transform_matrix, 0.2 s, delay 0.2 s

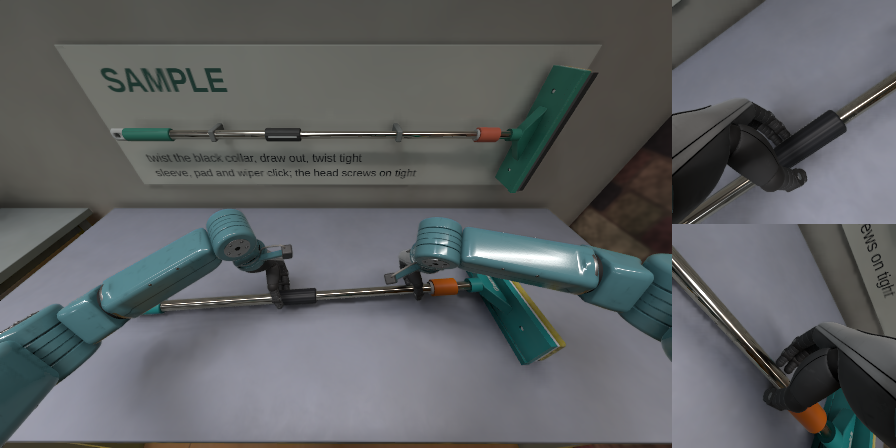R 476 -188 57, -22 -23 -95, 97 6 -24, 35, tips 15 22 124, 21 72 126, 4 72 125. L 458 130 51, -41 -20 -89, -90 -5 43, 48, tips 15 -16 124, 21 -79 126, 4 -79 126. Base. Head 0 41. Camera 167 0 532, 75 0 -66, 0 -100 0
right matrix: -0.115 0.969 -0.218 0.476 0.971 0.063 -0.233 -0.188 -0.212 -0.238 -0.948 0.057; gripper: 0.035; thumb: 0.015 0.022 0.124; index: 0.021 0.072 0.126; middle: 0.004 0.072 0.125
left matrix: 0.128 -0.903 -0.411 0.458 -0.979 -0.049 -0.197 0.130 0.158 0.427 -0.890 0.051; gripper: 0.048; thumb: 0.015 -0.016 0.124; index: 0.021 -0.079 0.126; middle: 0.004 -0.079 0.126
base: 0.000 0.000 0.000
head: 0.001 0.720

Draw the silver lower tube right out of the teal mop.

right index: 0.022 0.072 0.126; middle: 0.004 0.072 0.126
left matrix: 0.084 -0.982 -0.168 0.459 -0.990 -0.064 -0.125 0.099 0.112 0.176 -0.978 0.069; gripper: 0.043; thumb: 0.015 -0.022 0.124; index: 0.021 -0.081 0.125
